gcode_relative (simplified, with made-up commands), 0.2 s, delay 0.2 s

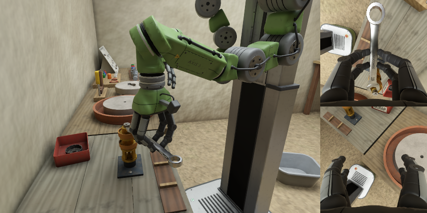R 328 -192 185, 46 34 -82, 50 -86 -9, 126, tips 18 -74 147, 18 74 147, -18 74 147, -18 -74 147. L 520 256 154, 0 0 -100, 98 22 0, 12, tips 18 14 145, 18 -14 144, -18 -15 144, -18 14 145. Base. Camera 670 680 425, -35 -87 -36, -93 37 -1

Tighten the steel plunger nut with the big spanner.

T2 G91 G1 X2.4 Y-3.0 Z0.3 A0.0 B0.0 C0.0 S0.0
